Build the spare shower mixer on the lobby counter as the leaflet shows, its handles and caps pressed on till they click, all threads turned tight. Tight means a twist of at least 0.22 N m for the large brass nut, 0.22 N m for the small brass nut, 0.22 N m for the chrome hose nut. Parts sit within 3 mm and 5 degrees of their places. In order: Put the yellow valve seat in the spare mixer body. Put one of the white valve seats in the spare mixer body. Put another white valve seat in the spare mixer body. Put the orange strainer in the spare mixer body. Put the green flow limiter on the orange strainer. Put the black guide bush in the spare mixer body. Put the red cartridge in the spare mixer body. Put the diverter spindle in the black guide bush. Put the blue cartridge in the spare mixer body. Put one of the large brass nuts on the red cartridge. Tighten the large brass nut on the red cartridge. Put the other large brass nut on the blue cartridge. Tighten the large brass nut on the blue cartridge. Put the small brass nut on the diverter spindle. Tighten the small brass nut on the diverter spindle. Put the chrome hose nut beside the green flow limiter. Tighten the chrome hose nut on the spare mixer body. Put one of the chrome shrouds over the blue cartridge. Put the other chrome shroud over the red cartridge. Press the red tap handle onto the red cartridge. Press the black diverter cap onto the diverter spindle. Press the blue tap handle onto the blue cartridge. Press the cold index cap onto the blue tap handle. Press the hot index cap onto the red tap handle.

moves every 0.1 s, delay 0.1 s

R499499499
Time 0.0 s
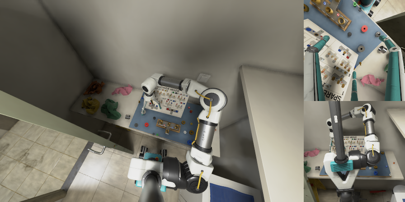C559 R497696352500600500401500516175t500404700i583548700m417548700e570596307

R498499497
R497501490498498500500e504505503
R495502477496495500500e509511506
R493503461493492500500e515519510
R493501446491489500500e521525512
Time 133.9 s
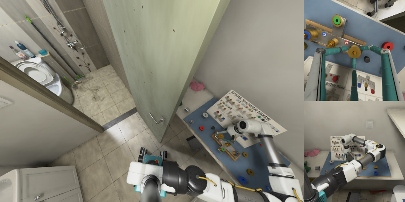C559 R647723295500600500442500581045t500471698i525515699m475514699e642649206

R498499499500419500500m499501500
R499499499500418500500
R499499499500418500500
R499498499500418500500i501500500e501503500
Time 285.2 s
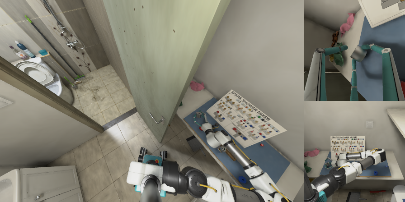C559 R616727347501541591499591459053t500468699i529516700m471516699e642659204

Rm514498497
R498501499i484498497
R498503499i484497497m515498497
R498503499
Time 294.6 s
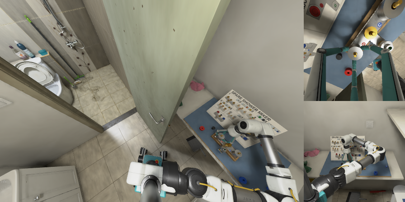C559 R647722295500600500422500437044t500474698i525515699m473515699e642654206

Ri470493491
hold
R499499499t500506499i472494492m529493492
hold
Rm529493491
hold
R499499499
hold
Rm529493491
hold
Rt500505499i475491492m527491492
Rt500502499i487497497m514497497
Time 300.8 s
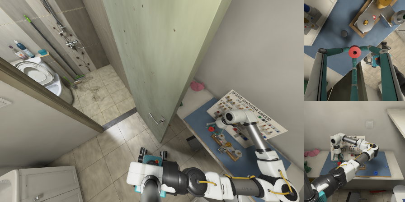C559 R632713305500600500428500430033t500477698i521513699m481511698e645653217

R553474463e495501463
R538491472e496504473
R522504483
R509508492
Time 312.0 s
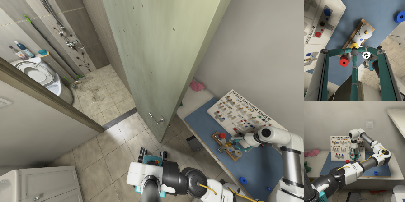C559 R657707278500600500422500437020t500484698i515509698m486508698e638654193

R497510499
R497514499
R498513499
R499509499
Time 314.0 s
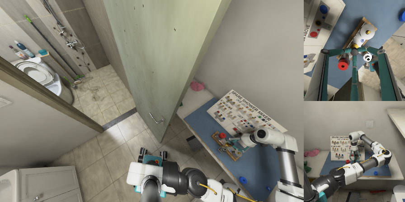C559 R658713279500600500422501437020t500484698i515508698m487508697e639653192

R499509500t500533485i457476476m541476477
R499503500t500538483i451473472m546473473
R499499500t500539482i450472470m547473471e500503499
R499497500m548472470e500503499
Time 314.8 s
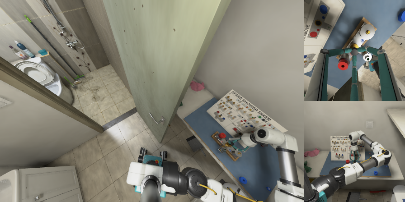C559 R657713278500600499422499437019t500484697i515508698m487508697e638654192

hold
R498498499
hold
hold
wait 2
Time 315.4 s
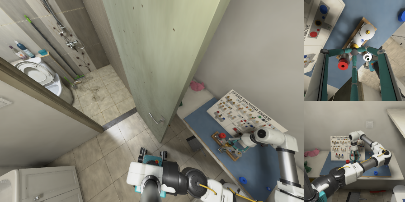C559 R657713278500600500422500437020t500483697i515508698m487508698e637654192

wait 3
Rt500528489i463479481m536479481
R499496500t500508497i489493496m511494496
Rt500499500i501500500m499500500
R499495500t500499500i501501500m499501500
R499487499t500499500i501501500m499500500
R499478494i499500500m501499500
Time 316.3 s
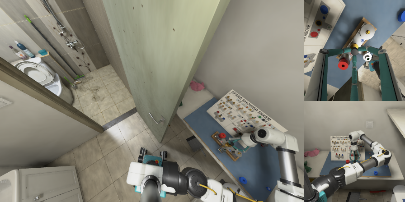C559 R657712278500600500422500437024t500482697i517509698m485509698e638654192

R503473475t500496500i502501500m498501500
R507475454t500488501i509505500m489507500e482485462
R511487432t500488502i511506501m488507501e470480443
R513500419i508505501m491505501e461482434
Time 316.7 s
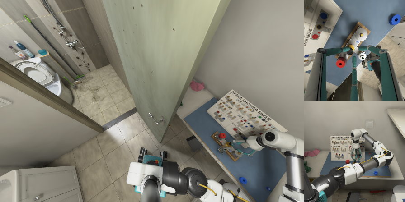C559 R659705267500600500422500437044t500471698i525514699m476514699e633651183

R514511413t500497501m496502501e456492434
R515518412e454501439
R515523412t500499500e454506446
R515527415e454509451
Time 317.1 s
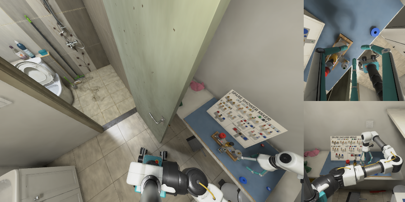C559 R664710241500600500422500437052t500468699i528516699m472516699e619649164

R512534428e462511463
R509539444e471513474
R505539466e483513485
R502532483e492511493
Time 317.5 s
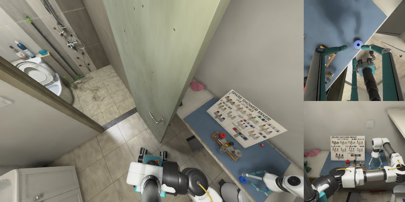C559 R668721221500600500422500437052t500467699i528516699m472516699e608653154

R500520494
hold
hold
hold
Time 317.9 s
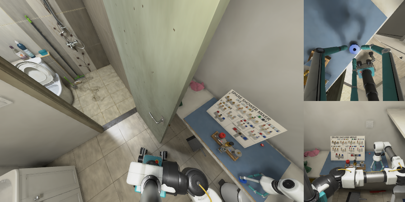C559 R668727219500600500422500437052t500467699i528516699m472516699e607655153

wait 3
R499499502
hold
R499499502
hold
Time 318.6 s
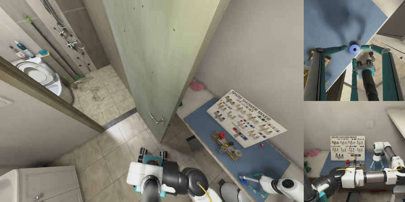C559 R668727220500600500422500437052t500467699i528516699m472516699e607655153

hold
R499503500
R499509499
R499515499
R499519500t500502500i498499500m502499500
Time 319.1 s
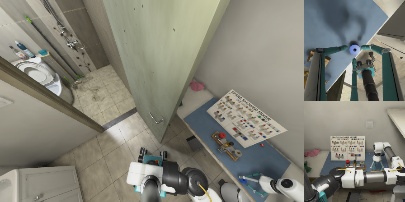C559 R668729219500600500422500437052t500467699i528516699m472516699e607655153

R499518500t500504500i496498500m504498500
R499514500t500504500i496498500m504498500
R499508500t500504500i496498500m504498500
Rt500504500i496498500m504498500
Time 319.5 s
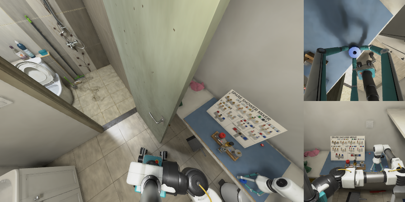C559 R668734219500600500422500437042t500472699i524514699m476514699e607656153

Ri496498499m504498499
Rt500511497i485492495m515491495
Rt500520493i473485489m527484489
R499498501t500524491i470482487m531482487e502507502
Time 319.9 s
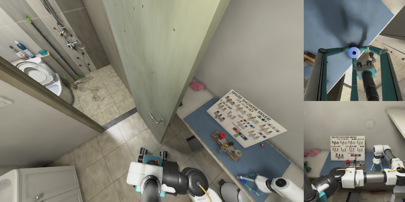C559 R668735219500600500422500437034t500476698i520512698m480512699e607656153

R499492501t500522492i471482488e502504502
R499486501t500523492i470480487m531481486
R499482501t500525492i467479486m533479485
R498482501t500526491i466479485m534479484
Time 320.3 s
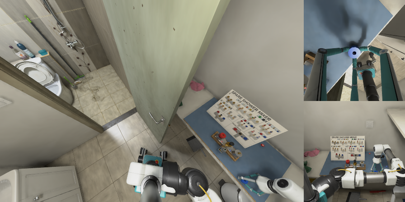C559 R668731219500600500422500437033t500477698i520512698m481512698e607656153

R498487500
R499492500t500525491i467479485
hold
hold
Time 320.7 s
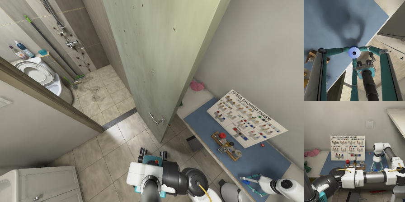C559 R668728219500600500422500437033t500477697i519512698m481512698e607654153

R499498501
hold
R499497501
R499489502
R499478506
R499464521e515492512
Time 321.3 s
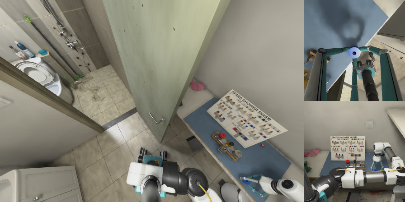C559 R668726219500600500422500437033t500477697i519512698m481512698e607653153

R499455538i467478485m534478484e526490522
R499452556e536489532
R499455569500500500500e545489545
R498459578
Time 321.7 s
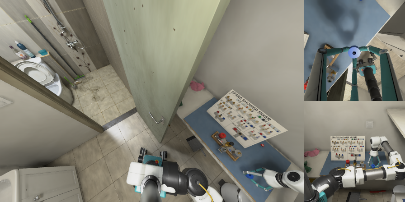C559 R668712234500600500422500437033t500477697i520512698m481512698e616650161

R498465580e546482558
R498480574e538483553
R498497561e530489546
R498512541e519499530
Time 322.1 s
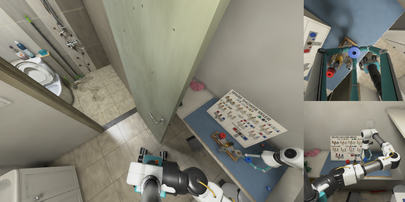C559 R668705258500600500422500437033t500477697i520512698m481512698e629645177

R498517522
R498514508
hold
Ri467478485m533477484
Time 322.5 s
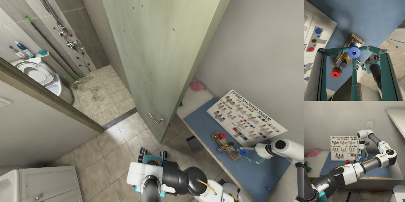C559 R668710262500600500422500437033t500477697i520512698m481512698e631646181

hold
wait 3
R499499499
R499499498
hold
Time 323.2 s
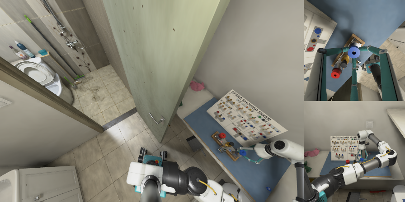C559 R668710262500600500422500437033t500476698i519511698m480511698e631646181

hold
R498498499
hold
Ri468477485
hold
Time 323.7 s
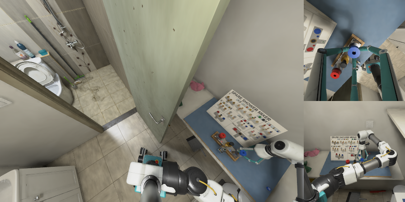C559 R668710262500600500422500437033t500476698i519511698m480511698e631646180

R498502499
R498507499
R497512498
R498513499
